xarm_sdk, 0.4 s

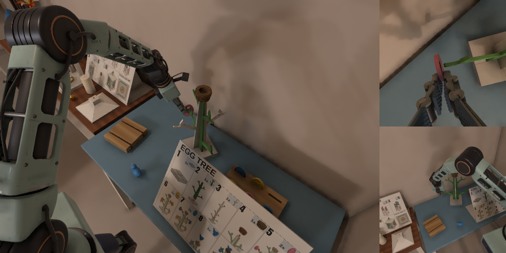R 610 256 139, 36 -14 -92, -37 -93 0, 5. Base. Camera 189 -236 780, 45 47 -76, 73 -68 1
arm.set_servo_cartesian([610.4, 255.5, 138.7, 180.0, -22.9, -21.8])
arm.set_gripper_position(31)
base.move(0.0, 0.0, 0.0)

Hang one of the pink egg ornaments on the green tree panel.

arm.set_servo_cartesian([603.6, 238.5, 130.6, 179.8, -22.9, -21.7])
arm.set_gripper_position(0)
base.move(0.0, -0.2, 0.0)
